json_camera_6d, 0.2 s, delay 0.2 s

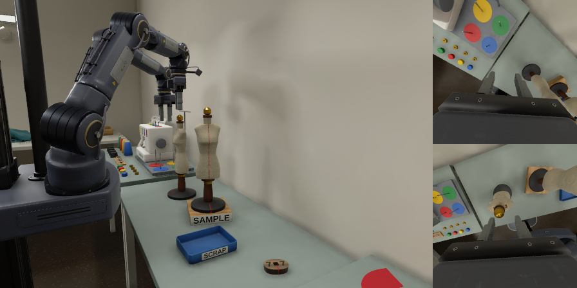R -159 -157 1097, 0 99 17, 29 16 -94, 44. L -261 -130 1331, 1 99 17, 85 8 -52, 44. Base. Camera 429, 0 -99 -17
{"right": {"position": [-0.159, -0.157, 1.097], "rotation": [0.958, -0.047, 0.284, 0.288, 0.161, -0.944], "gripper": 0.044}, "left": {"position": [-0.261, -0.130, 1.331], "rotation": [0.531, -0.146, 0.835, 0.847, 0.083, -0.525], "gripper": 0.044}, "base": [0.000, 0.000, 0.000]}

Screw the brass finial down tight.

{"right": {"position": [-0.162, -0.156, 0.987], "rotation": [0.928, -0.053, 0.368, 0.372, 0.156, -0.915], "gripper": 0.044}, "left": {"position": [-0.261, -0.131, 1.330], "rotation": [0.531, -0.146, 0.835, 0.847, 0.083, -0.525], "gripper": 0.044}, "base": [0.000, 0.000, 0.000]}
